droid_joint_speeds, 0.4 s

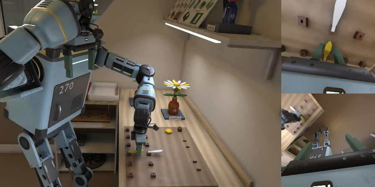R joints 128 46 -65 118 128 -116 85, 303 -206 519, 0 0 -100, 0 -100 0, 110. L joints 89 22 -108 92 73 -68 104, 430 91 34, -1 1 -100, 47 -88 -1, 34. Torso joints 485. Base. Camera 760 -807 733, -33 87 -36, 92 38 7

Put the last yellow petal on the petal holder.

[0.00, 0.00, 0.00, 0.00, 0.00, 0.00, 0.00, 0.00, -0.01, 0.00, 0.00, -0.01, 0.00, 0.01, -0.01, 0.92, 0.000, 0.000, 0.000, 0.000]
